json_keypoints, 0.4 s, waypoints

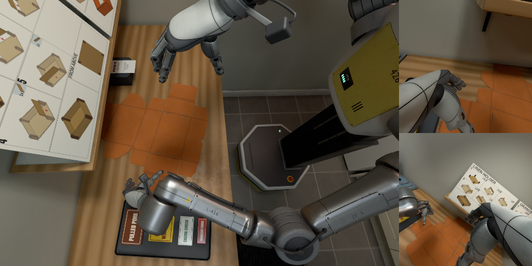R 650 56 495, 0 0 -100, 100 0 0, 104, tips 9 -10 133, 25 112 135, 7 113 135, -11 113 131. L 829 222 136, -11 -63 -76, -91 -25 34, 104, tips 9 10 133, 25 -112 135, 7 -113 135, -11 -113 131. Base. Camera 654 307 814, -4 -34 -94, -100 5 3
{"right": {"points": [650.7, 56.5, 614.6, 588.5, 56.3, 494.7, 712.2, 56.3, 494.4], "thumb": [8.8, -9.9, 133.1], "index": [24.9, 112.2, 134.9], "middle": [6.5, 112.7, 135.3], "ring": [-11.4, 113.1, 131.3]}, "left": {"points": [842.8, 298.5, 227.5, 773.3, 206.9, 156.8, 885.3, 238.0, 114.5], "thumb": [8.8, 10.0, 133.1], "index": [24.9, -112.4, 134.9], "middle": [6.5, -112.6, 135.3], "ring": [-11.3, -113.3, 131.3]}, "base": [0.0, 0.0, 0.000]}

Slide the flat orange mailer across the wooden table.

{"right": {"points": [649.8, 58.9, 611.8, 586.1, 61.6, 492.8, 709.8, 61.7, 490.8]}, "left": {"points": [868.3, 211.5, 245.7, 800.5, 133.0, 159.3, 916.0, 164.7, 128.4], "thumb": [8.8, 9.9, 133.1]}, "base": [-0.2, 0.3, 0.000]}
